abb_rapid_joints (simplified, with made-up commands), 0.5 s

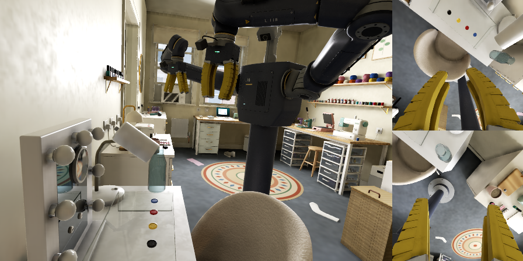R joints 110 52 -87 127 -110 120 -153, 429 -244 453, 0 1 -100, 15 -99 -1, 110. L joints 114 45 -99 110 -107 108 -133, 539 227 448, 4 -4 -100, 30 -95 5, 39. Camera 952 737 446, -56 -82 -16, -83 55 7
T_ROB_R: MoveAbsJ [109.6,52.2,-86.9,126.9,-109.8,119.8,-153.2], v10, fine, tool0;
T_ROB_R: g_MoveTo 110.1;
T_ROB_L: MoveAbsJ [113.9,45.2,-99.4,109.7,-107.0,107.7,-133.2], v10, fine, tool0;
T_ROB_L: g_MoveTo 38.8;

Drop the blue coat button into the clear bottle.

T_ROB_R: MoveAbsJ [111.3,57.3,-89.3,126.4,-111.0,121.2,-159.7], v80, fine, tool0;
T_ROB_L: MoveAbsJ [103.0,37.7,-98.6,100.5,-112.4,97.2,-121.8], v300, fine, tool0;
T_ROB_L: g_MoveTo 30.3;
